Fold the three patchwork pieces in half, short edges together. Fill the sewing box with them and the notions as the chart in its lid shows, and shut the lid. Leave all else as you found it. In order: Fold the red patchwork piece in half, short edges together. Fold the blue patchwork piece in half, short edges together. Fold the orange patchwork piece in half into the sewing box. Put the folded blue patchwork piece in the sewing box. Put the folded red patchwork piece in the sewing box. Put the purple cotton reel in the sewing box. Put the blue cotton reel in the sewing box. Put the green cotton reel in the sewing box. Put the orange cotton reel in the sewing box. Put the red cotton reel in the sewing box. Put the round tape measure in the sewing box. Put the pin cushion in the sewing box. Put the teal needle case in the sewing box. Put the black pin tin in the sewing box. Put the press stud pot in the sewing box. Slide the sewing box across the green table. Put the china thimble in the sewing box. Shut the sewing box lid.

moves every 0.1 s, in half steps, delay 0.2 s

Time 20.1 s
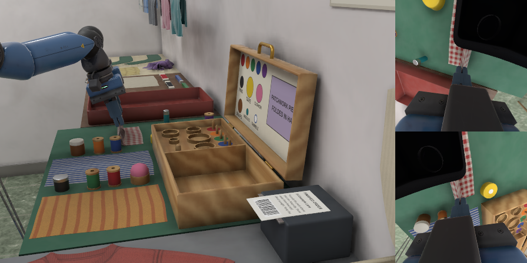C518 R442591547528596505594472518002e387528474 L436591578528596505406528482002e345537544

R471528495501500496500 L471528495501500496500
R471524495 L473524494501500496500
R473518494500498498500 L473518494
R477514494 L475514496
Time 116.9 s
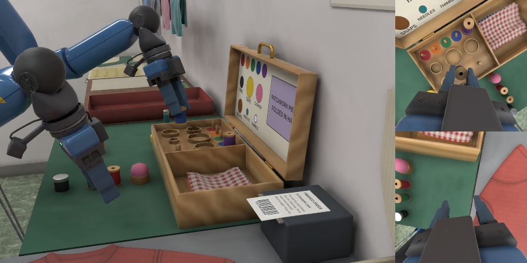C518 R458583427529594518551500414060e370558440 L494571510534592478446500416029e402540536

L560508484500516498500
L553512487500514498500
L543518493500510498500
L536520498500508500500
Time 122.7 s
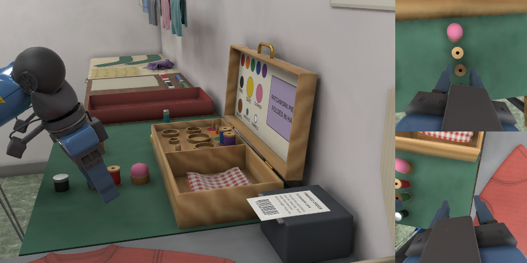C518 R458582427529594518551500414060e370558440 L440591476540591498493501400044e362556533

L502520502
hold
hold
hold
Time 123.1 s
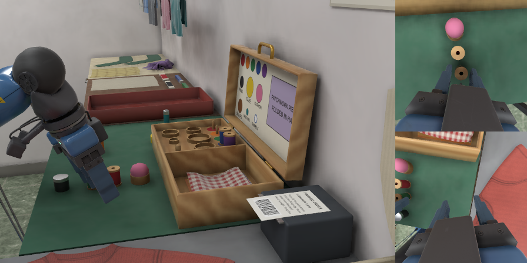C518 R458582427529594518551500414060e370558440 L441596476540591498493500400044e362556533

L500500500500500500460
L500500500500500500460
L500498500500500500460
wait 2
L500500500500500500470
hold
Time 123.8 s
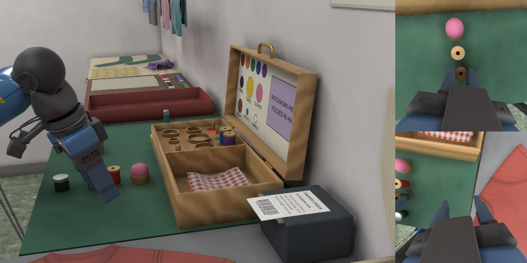C518 R458582427529594518551500414060e370558440 L441596476540591498493500400029e362556533

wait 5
L500480498
L500460498
L498452498
L502450502500502500500
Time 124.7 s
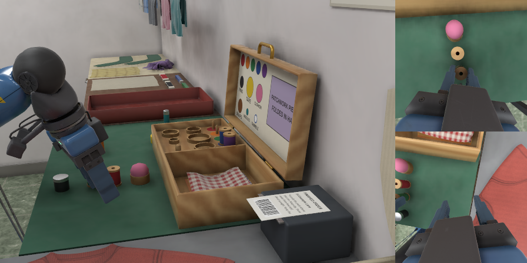C518 R458582427529594518551500414060e370558440 L441591475540591497493500400029e362556533

L520442511500506500500
L538436520500510500500
L556444531500516500500
L569458539500520500500
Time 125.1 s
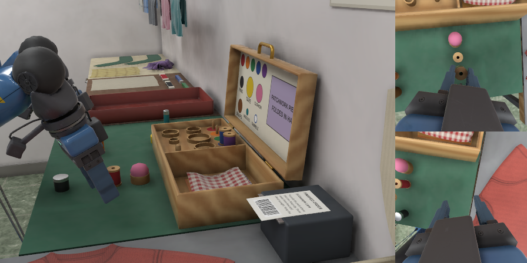C518 R458582427529594518551500414060e370558440 L445579478540591495488500401029e366555530

L576474544500522500500
L579486548500522500500
L581492549500520498500
L579494550500520498500
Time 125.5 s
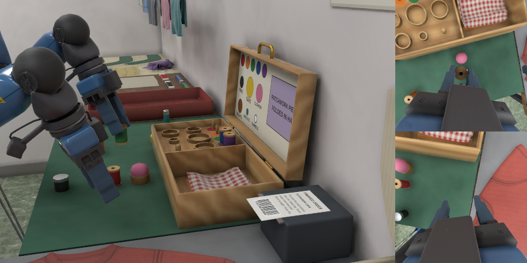C518 R458582427529594518551500414060e370558440 L461573487538592489472500404029e376552530

L577496550502522500500
L578496552502522500500
L579496550500520498500
L579496550500520498500
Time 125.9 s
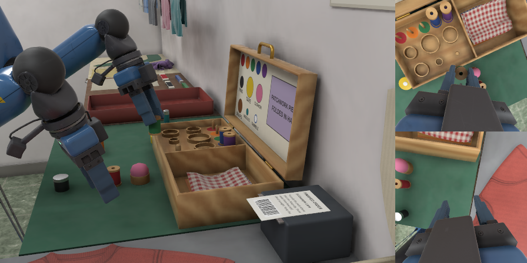C518 R458582427529594518551500414060e370558440 L479572498536592483457500410029e388548533

L579498548500520500500
L580498543500520500500
L573500535500520500500
L563502526500518498500
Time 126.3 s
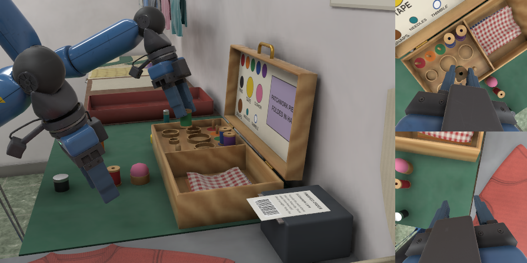C518 R458582427529594518551500414060e370558440 L497571509533591477443500418029e402540536

L552506520500514498500
L543512515500512500500
L536516510500510500500
L532516507500510498500
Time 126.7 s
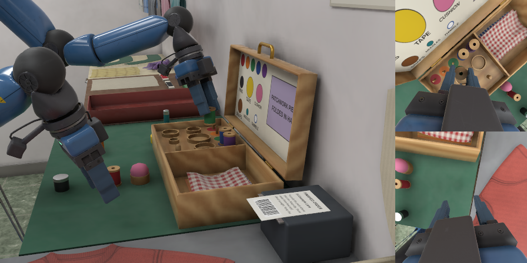C518 R458582427529594518551500414060e370558440 L509573514530591473434500425029e413531539

L519510505
hold
hold
hold
